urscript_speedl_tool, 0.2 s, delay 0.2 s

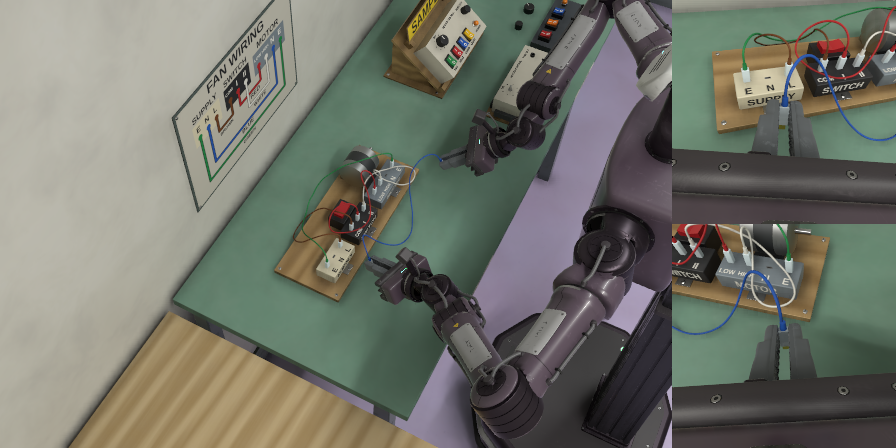R 220 1569 1226, -76 63 14, 18 0 98, 8. L 46 1570 954, -62 46 64, 72 1 70, 8. Base. Camera 1667, -2 83 56, 100 2 0

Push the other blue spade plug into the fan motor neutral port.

speedl(in_tool([0.054, -0.082, 0.171, -0.49, 0.58, 0.25]), a=5) # right
rq_move(255) # right
speedl(in_tool([0.004, -0.010, 0.116, 0.53, 0.53, -0.16]), a=5) # left
rq_move(254) # left
set_base([0.000, 0.000, 0.00])
